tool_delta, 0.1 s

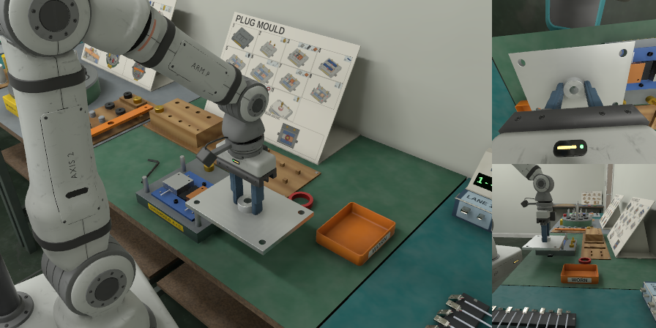R -22 620 783, 0 100 0, -72 0 70, 40. Camera 729, -2 56 83, 100 4 0

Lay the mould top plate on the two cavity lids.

R499548492499500500490
